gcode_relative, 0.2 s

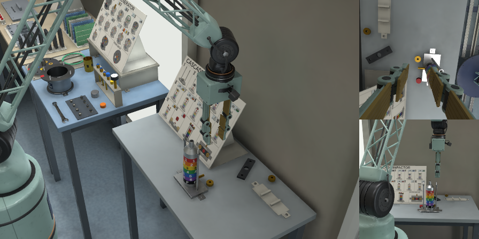R 684 -279 1108, -1 1 -100, -100 6 1, 46. Camera 6 -1200 2047, 40 68 -61, 86 -51 0

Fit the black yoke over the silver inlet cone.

G91 G1 X25.1 Y-3.9 Z-20.9 A-0.1 B0.1 C-8.0 S45.8
